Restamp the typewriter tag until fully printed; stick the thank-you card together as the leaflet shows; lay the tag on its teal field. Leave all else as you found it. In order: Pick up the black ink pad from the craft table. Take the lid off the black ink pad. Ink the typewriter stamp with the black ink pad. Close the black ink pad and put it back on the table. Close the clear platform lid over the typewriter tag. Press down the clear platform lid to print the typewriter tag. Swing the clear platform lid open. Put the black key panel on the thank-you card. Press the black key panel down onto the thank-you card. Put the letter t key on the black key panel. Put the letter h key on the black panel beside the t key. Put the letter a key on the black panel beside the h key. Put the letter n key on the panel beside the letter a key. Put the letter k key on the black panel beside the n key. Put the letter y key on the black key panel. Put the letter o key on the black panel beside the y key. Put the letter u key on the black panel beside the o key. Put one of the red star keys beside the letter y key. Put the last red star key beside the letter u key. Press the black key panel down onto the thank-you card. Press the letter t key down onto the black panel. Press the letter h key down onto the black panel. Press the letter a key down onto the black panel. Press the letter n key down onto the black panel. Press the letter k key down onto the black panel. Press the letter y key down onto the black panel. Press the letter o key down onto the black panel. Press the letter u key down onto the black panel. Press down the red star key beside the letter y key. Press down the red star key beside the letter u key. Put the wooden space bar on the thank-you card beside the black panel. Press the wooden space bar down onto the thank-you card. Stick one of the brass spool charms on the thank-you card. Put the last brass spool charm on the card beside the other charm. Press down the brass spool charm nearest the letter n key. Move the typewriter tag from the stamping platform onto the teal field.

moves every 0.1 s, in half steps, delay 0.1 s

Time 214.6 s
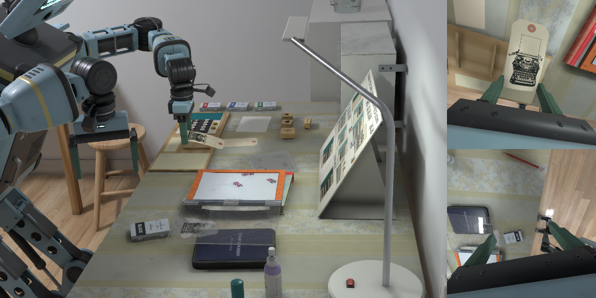C523 R428643553499600499401498484110e366602513 L461684697500600499489499401066e429616768

L498506606502502501500
L498506606
L498508606500502500500
L498508606500504500500
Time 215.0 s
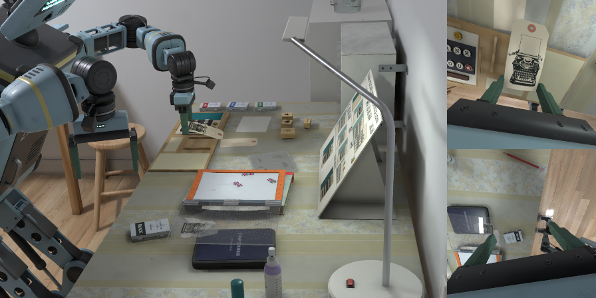C523 R428642553499600498401499484110e366603513 L460685721500600499487499401066e414617782

L500508606
L500508606
L498510606500502500500
L498512606
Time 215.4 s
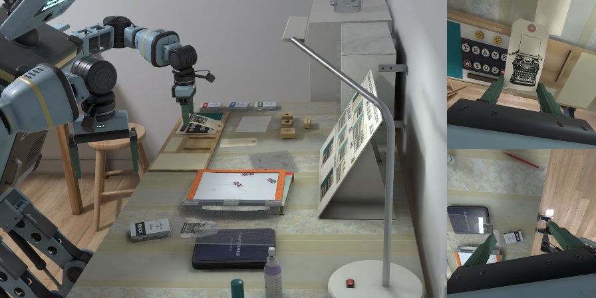C523 R428642553499600498401498484110e366603513 L460687744500600499485499401066e399618791

L501512604
L501512604502502501500
L499516604
L499522604
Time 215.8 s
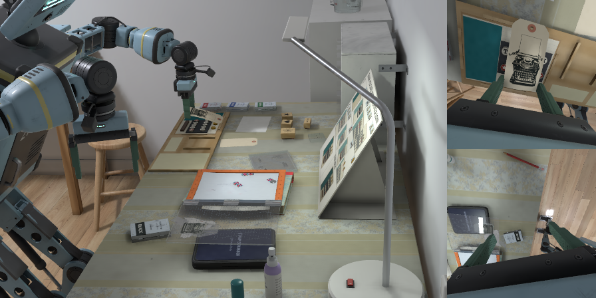C523 R428642553499600498401498484110e366603513 L460689768500600499484499401066e389619795

L498526599500500500500
L500522573
L500514542
L499506516
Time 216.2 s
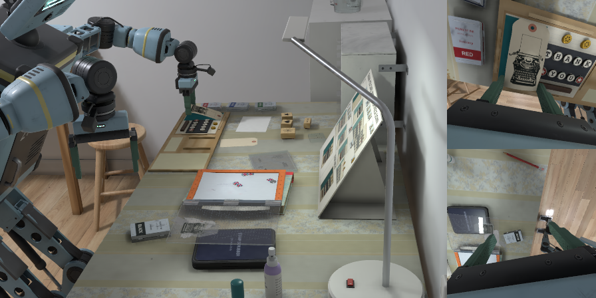C523 R428642554499600498401498484110e366603513 L460694788500600498483498401066e385619796

hold
hold
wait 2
L502506501
L503512503
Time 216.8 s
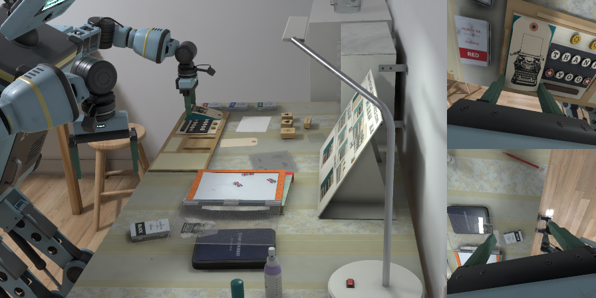C523 R428642553499600498401498484110e366603513 L459695790500600499483499401066e385619796

L501516502
L500516500
L498514499
L498510499
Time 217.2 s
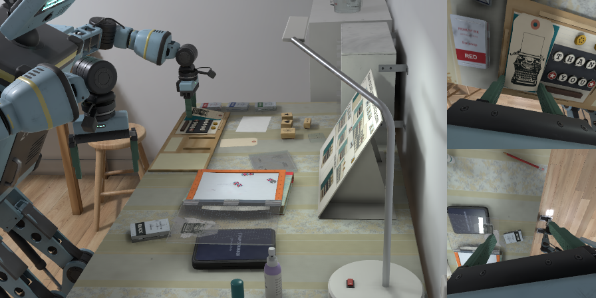C523 R428642553499600498401498484110e366603513 L460698791500600499483499401066e386619796

hold
L500502500
L500502500
hold
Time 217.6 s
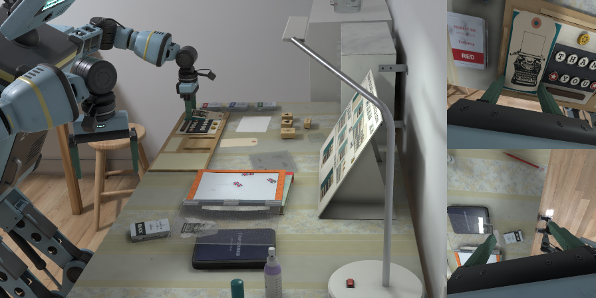C523 R428642553499600498401498484110e366603513 L460700791500600499483499401066e386619796

hold
hold
L500500500500500500508
hold
hold
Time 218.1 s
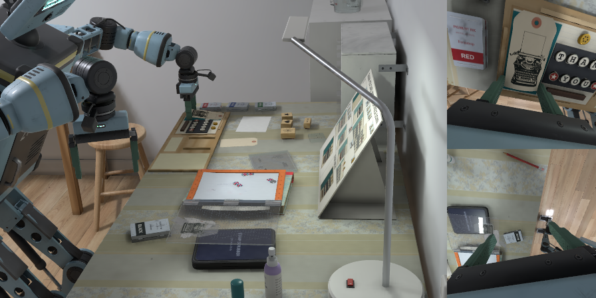C523 R428642553499600498401498484110e366603513 L460700791500600499483499401068e386619796

hold
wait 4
L500496500
L500490500
L500482500
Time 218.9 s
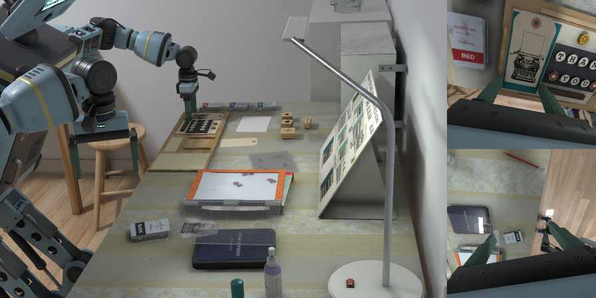C523 R428642553499600498401498484110e366603513 L460699791500600499483499401074e386619796

L500472500
L515454498
L543434494
L548438491
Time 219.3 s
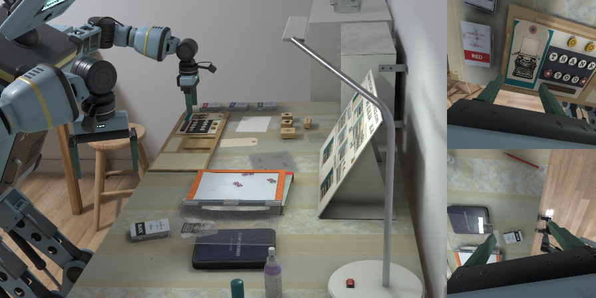C523 R428642553499600498401498484110e366603513 L462691790500600499483499401074e385619796

L527468493
L504494499
hold
hold
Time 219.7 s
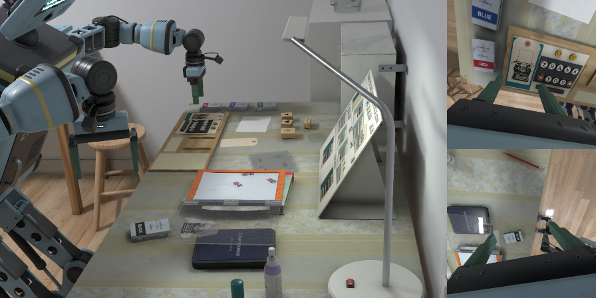C523 R428642553499600498401498484110e366603513 L467685789500600499483499401074e390618795

hold
L508510500500500500497
L515518498500500500496
L524528495
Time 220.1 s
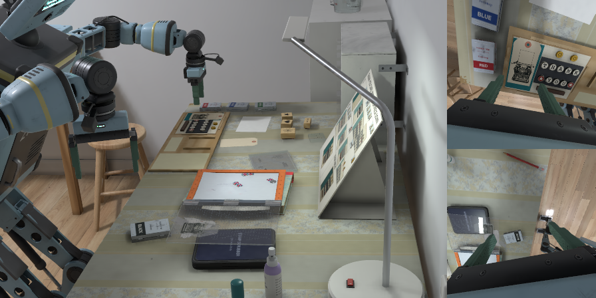C523 R428642553499600498401498484110e366603513 L468686789500600499484499401070e391618794

L533534495502500501497
L535538496
L532538497501500498497
L526530497501500498500
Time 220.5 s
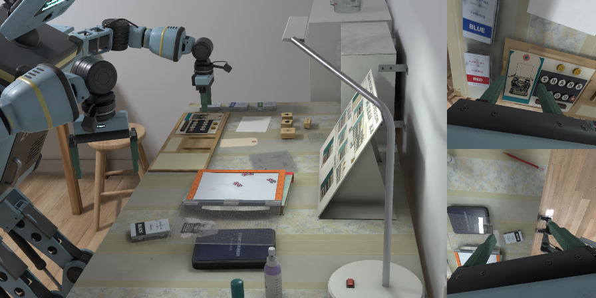C523 R428642553499600498401498484110e366603513 L475694788499600499483499401064e399620791

L520522497502500501497
L511518499
L504516501501500498497
L500512500
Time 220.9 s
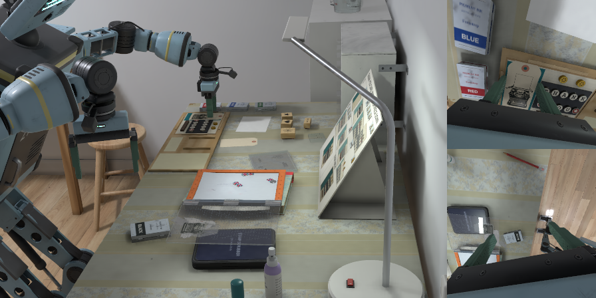C523 R428642553499600498401498484110e366603513 L478699788500600500483500401058e404622788

L498510499500500500497
L500508500
L500506500500500500497
hold
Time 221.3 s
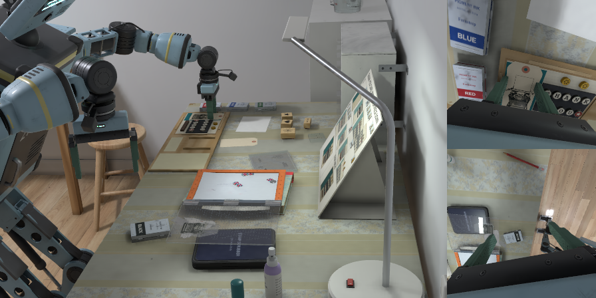C523 R428642553499600498401498484110e366603513 L478700788500600500483500401052e404623788

L499504502500500500497
hold
L499504502500500500497
hold
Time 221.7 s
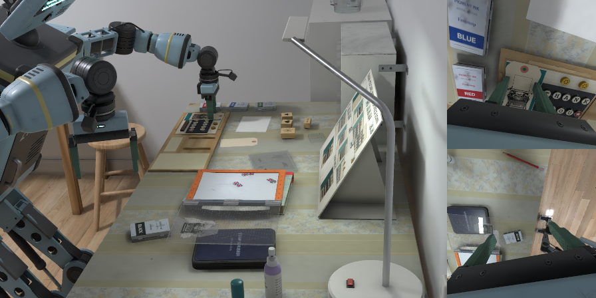C523 R428642553499600498401498484110e366603513 L478701788500600500483500401046e404623788

L500504500500500500497
hold
L498504501500500500497
L494504500
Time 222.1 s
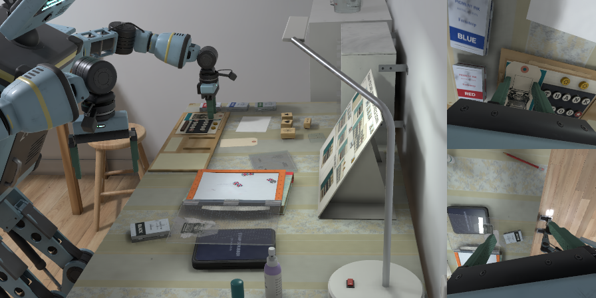C523 R428642553499600498401498484110e366603513 L478701788501600500483500401041e404623788

L491504502501500502497
L491504502
L491504502500500500497
L489504501
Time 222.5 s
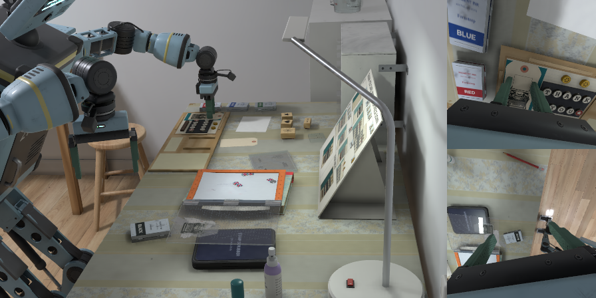C523 R428642553499600498401498484110e366603513 L477700788500600500483500401036e403623789

L491504502499500502497
L493504502
L495504503502500501497
L496502501
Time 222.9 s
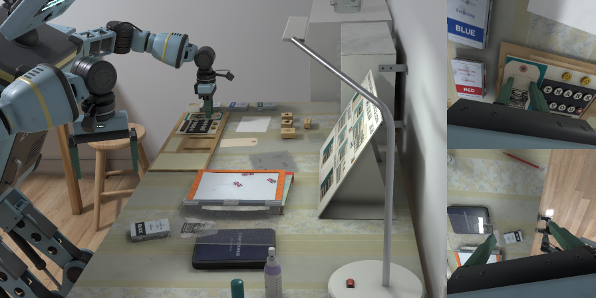C523 R428642553499600498401498484110e366603513 L476700788500600500483500401030e402623790

L498498501500500500497
L499494502
L500484500500500500497
L501476498
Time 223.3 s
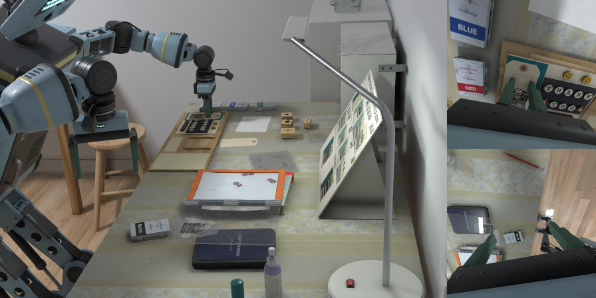C523 R428642553499600498401498484110e366603513 L475700788500600500483500401024e401622790

L500472500500500500497
L500472500
L500482500499500502497
hold
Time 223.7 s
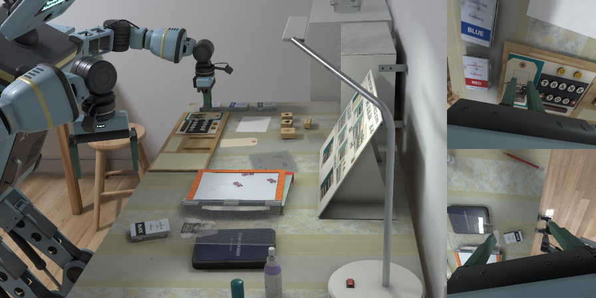C523 R428642553499600498401498484110e366603513 L475694788500600500483500401018e400621791

L500500500500500500497
hold
L500500500500500500497
hold
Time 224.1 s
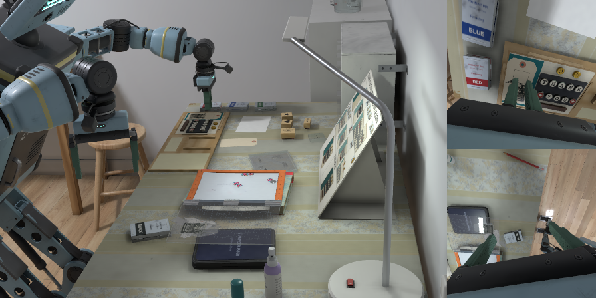C523 R428642553499600498401498484110e366603513 L475693788500600500483500401012e400621791

L500500500500500500497
hold
L499500502500500500497
hold
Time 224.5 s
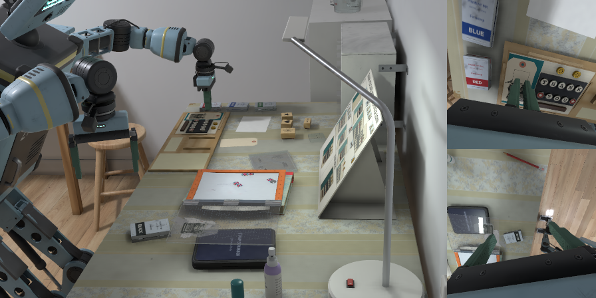C523 R428642553499600498401498484110e366603513 L475693788500600500483500401002e400621791

L500500500500500500495
hold
L501504502
L502514507
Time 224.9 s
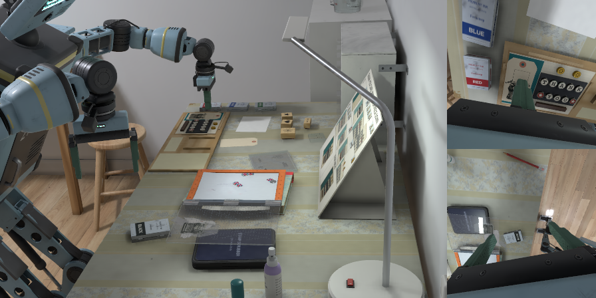C523 R428642553499600498401498484110e366603513 L475693788500600500483500401000e400621791

L502522507
L501524502e509498496
L500522500
L500516500
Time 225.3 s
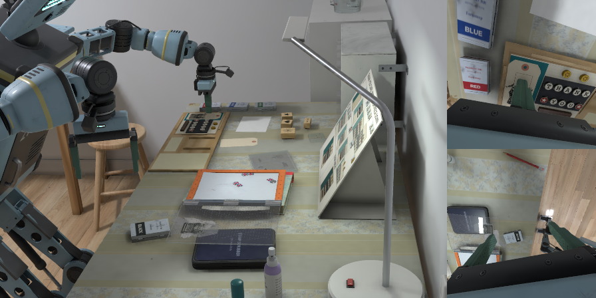C523 R428643553499600498401498484110e366603513 L476698789500600500483500401000e401621790

L500516500
L500510500
L500506500
hold
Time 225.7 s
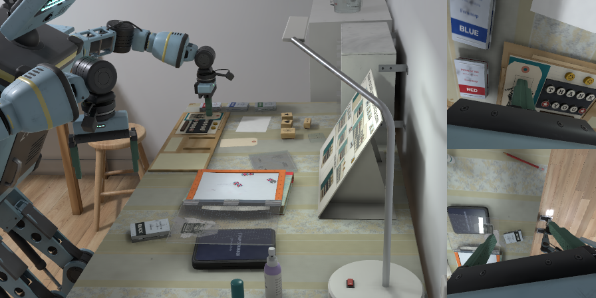C523 R428642553499600498401498484110e366603513 L476700789500600500483500401000e402622790

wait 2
L501504498
L499504496
hold
L499504496
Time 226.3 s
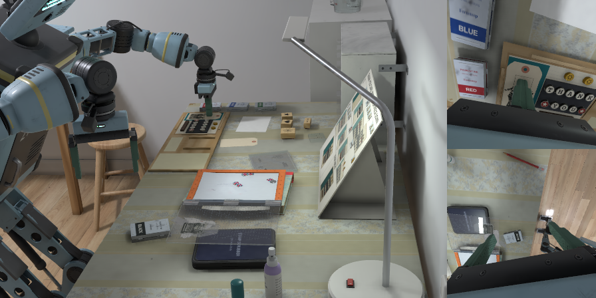C523 R428642553499600498401498484110e366603513 L476700789500600500483500401000e402622790

L500504494
hold
hold
hold
L499500498
